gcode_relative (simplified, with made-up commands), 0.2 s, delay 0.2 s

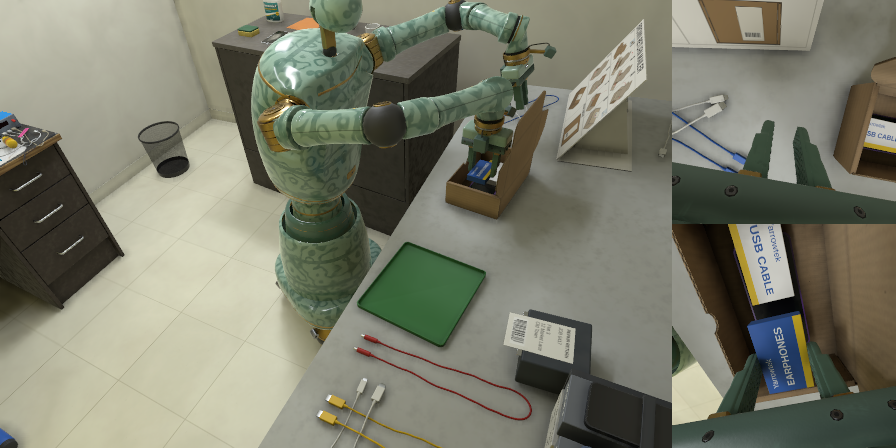R 579 -36 94, -1 0 -100, 99 -14 -1, 48. L 610 249 144, 26 -4 -96, -15 -99 0, 22. Base. Camera 782 -1042 814, -42 62 -66, 87 48 -11

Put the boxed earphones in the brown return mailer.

T1 G91 G1 X0.1 Y-0.1 Z-20.8 A0.0 B0.0 C0.0 S40.5
